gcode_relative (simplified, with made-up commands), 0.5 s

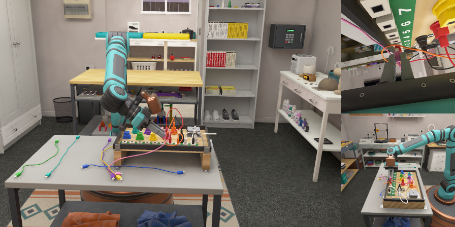R 549 506 130, -31 74 -59, -92 -39 0, 12. Camera 1610 1023 568, -87 -40 -29, -42 91 2

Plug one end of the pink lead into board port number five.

G91 G1 X3.2 Y-8.2 Z-7.3 A0.4 B0.2 C2.5 S0.0
